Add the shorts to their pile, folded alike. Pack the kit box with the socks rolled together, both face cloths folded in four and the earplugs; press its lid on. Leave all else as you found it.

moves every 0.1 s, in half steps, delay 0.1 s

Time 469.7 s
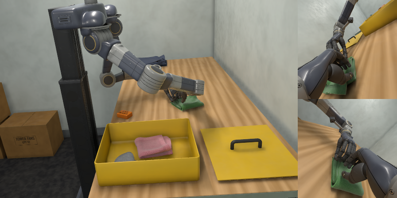C522 R534644601491588546482453587015t515532624i521562626m504562625r487562621l472564609e496582507 L523649615526585454458553574015t515468624i521438625m504438625r487437622l472436609e428620643

R496512502 L498508500
R498512502 L498508500
R498512502 L498508500
R496512502
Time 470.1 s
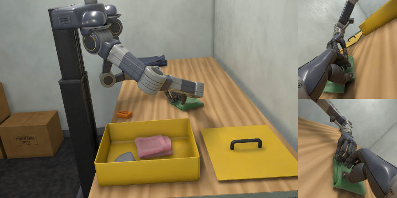C522 R534647602491588546482453587015t515532624i521562626m504562625r487562621l472564609e496583508 L523651615526585454458553574015t515468624i521438625m504438625r487437622l472436609e428619643

R496512502 L498502500
R498510500
R500504496 Lt500502501
R502500492
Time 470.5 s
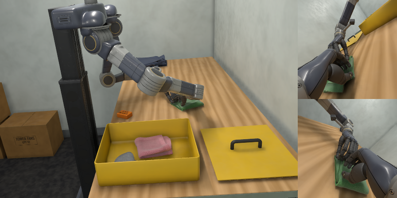C522 R533649602491588546482453587015t515532624i521562626m504562625r487562621l472564609e495585509 L523652615526585454458553574014t515467624i521438625m504438625r487437622l472436609e428619643

R503500490
R503500490t499498501 Lt500503501
R501498490
R501498490t499497501 Lt500504501
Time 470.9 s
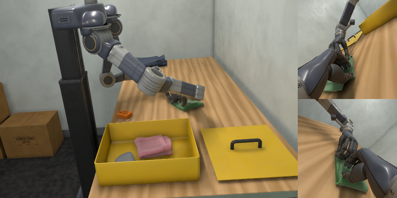C522 R534649600491588546482453587013t515534624i521562626m504562625r487562621l472564609e495585509 L523652615526585454458553574013t515467624i521438625m504438625r487437622l472436609e428619643

R502500492
R504500492t500497500
R502498492 Lt500504500
R501498490t500497500 Lt500505500
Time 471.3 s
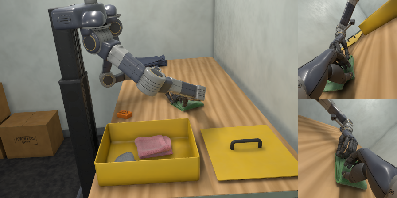C522 R535649598491588546482453587014t515533624i521562626m504562625r487562621l472564609e495584508 L523652615526585454458553574014t515467624i521438625m504438625r487437622l472436609e428619643

R501500490
R501500490
R502500492 Lt500503501r500503500l500502500
R502498494 Lt501495499i500502499m500502499r500505500l500505500
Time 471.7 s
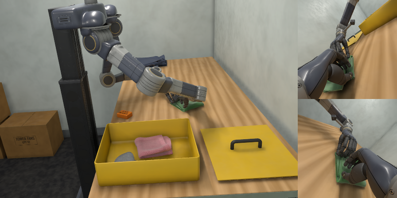C522 R536649596491588546482453587016t515531624i521562626m504562625r487562621l472564609e494584508 L523652615526585454458553574015t515468624i521438625m504438625r487437622l472436609e428619643

R500498498 Lt501488497i500505499m500504499
Lt501486495i500507498m500504498
Rt500500501 Lt501491497i500505499m500503499r500502500l501502500
Lt500499500i500501500r500502500
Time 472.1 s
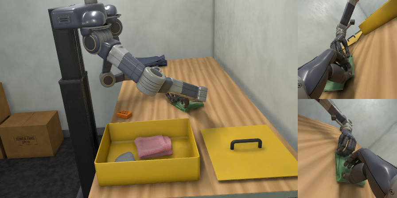C522 R536649595491588546482453587016t515531624i521562626m504562625r487562621l472564609e494584507 L523652615526585454458553574000t516457621i521443624m504441624r487442622l472440609e428620643

Lt500503502i500499501
R498500500502500500500 Lt500505502i500498501m500500501r500502500l500502500
R498500500504500502500t500501499 L498500502496500498500t500505502
R498498500506500502500 L498500502492500494500t499505502r500502500
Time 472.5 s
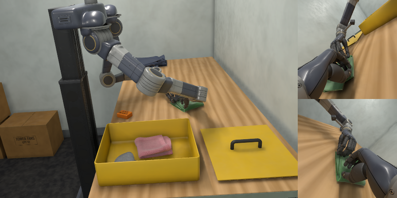C522 R536649595491588547482453586016t515531625i521562626m504562625r487562621l472564609e494584508 L523652615526585454458553574001t516458622i521443624m504443624r487444622l473442609e428619643

R496498504 L498498502492500494500l500501500
R494498506502500500500 L496498504492500496500
R492498508502500500500 L496500504492500496500t500502501r500501500l500501500
R492498508 L498500502494500496500
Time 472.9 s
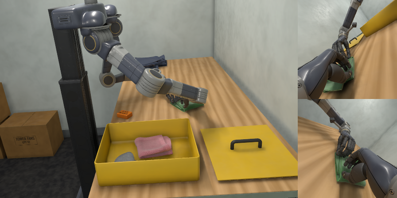C522 R536649596490587549483450585015t515532624i521562626m504562625r487562621l472564609e494585508 L523652615529581449460559571005t515462623i521442625m504443625r487446622l473444609e427619642

R492500508
R492500508 L498500500498500498500
R493498510502500500500 L498500500r500501500
R492498508 Ll500501500
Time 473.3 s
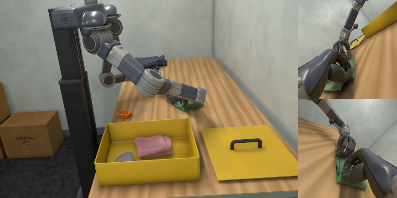C522 R534649598490586550483449585015t515532624i521562626m504562625r487562621l472564609e493586508 L523652615530579446461562569006t515463624i521442625m504443625r487446622l473444609e428619642

R492498508
R494500508
R494500508502500500500
R492498508
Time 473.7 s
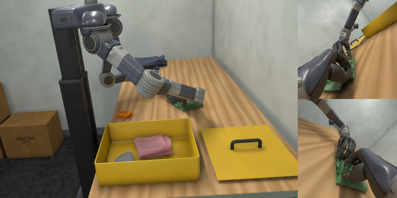C522 R533649599490586550483449584015t515532624i521562626m504562625r487562621l472564609e493587508 L523652615530579446461562568006t515463624i521442625m504443625r487447622l472445609e428619642

R492498508
R492500508
R492500508502500502500
R494498506
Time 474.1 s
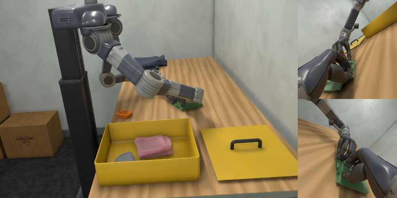C522 R532649601490585551483448584015t515532624i521562626m504562625r487562621l472564609e493587509 L523652615530579446461562568006t515463624i521442625m504443625r487447622l472445609e428619642

R496498504
hold
hold
hold
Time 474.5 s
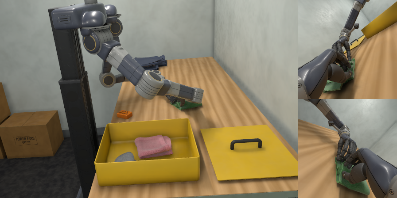C522 R532649602489585552483447583016t515531625i521562626m504562625r487562621l472564609e493588509 L523652615530579446461562568006t515463624i521442625m504443625r487447622l472445609e428619642

hold
hold
L498500500
hold
Rt501500501
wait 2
L500500498508500506500
L500500496517500509500
Rt500500499 L498498500512500505500t500502500
L494500506
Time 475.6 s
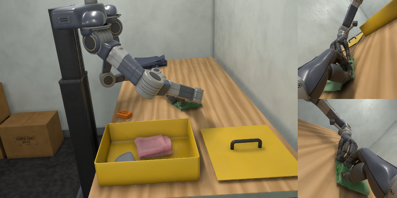C522 R532649602489585552483447583015t515532625i521562626m504562625r487562621l472564609e493588509 L523652615527583452459555573005t515463624i521442625m504443625r487447622l472445609e428619643

L495500510
L495500510500500502500
L495500510
L497500510502500500500
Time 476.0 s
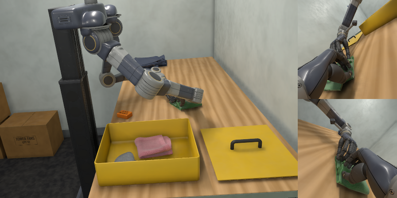C522 R532649602489585552483447583015t515532624i521562626m504562625r487562621l472564609e493588509 L522652617526584453458554573006t515463624i521442625m504443625r487447622l472445609e427619642

L497500510
L495500510
L495500510
L495500510
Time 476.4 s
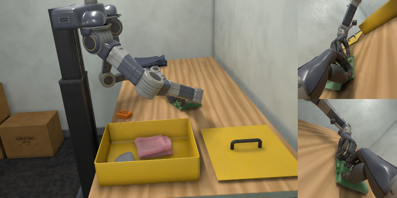C522 R532649602489585552483447583015t515532624i521562626m504562625r487562621l472564609e493588509 L521652619526584453459554574006t515463623i521442625m504443625r487447622l472445609e427619642

L496500508
R498498500 L494498508
R498490500498500498500 L494490508502500502500
R500482498 L494482506
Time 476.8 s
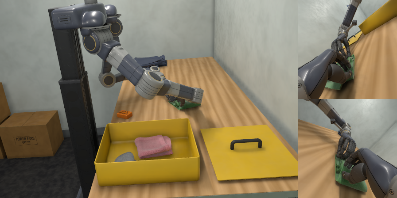C522 R532649602489585552483447583015t515532624i521562626m504562625r487562621l472564609e493588509 L520652621526585454458553574006t515463623i521442625m504443625r487447622l472445609e427619642

R500480498498500500500 L492478504504500502500
R498480500496500500500 L492478502t500504501i500496501m500496501r500490500l500493500
R498480500 L492478502502500502500l500494500
R498480498496500498500 L494478506502500502500t500505500i500496500m500495500r500491500l501493500
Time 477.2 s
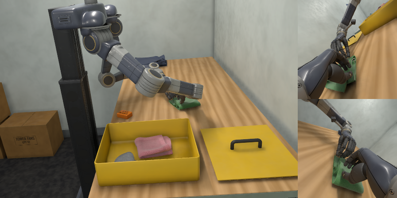C522 R532645602490586550483449584015t515532624i521562626m504562625r487562621l472564609e494585507 L519647622525586456458551575011t515466624i521440625m504441625r487442622l472442609e427619641

R498484492496502498500 L499480516t500503500i500498500m500497500l500494500
R495488488498504500500 L503482524502502500500t500503500i500498500m500497500r500498500l500494500
R493490486498506500500 L506484528i500498500m500498500r500498500
R493490486496506500500 L506484530502502502500t500503500i500497500m500497500r500497500l500496500
